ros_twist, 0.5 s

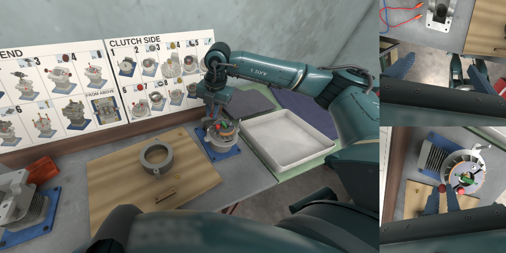R 469 -265 957, 5 -6 -100, -81 -59 -1, 15. L 299 330 1127, 0 0 -100, 0 -100 0, 110. Base. Camera 105 -30 1310, 66 -27 -70, -37 -93 0

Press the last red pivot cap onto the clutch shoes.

right_twist: {linear: {x: -0.081, y: -0.109, z: -0.012}, angular: {x: 0.00, y: 0.00, z: -0.68}}
right_gripper: {position: 0.000}
left_twist: {linear: {x: 0.000, y: 0.000, z: 0.000}, angular: {x: 0.00, y: 0.00, z: 0.00}}
left_gripper: {position: 0.110}
cmd_vel: {linear: {x: 0.000, y: 0.000}, angular: {z: 0.000}}
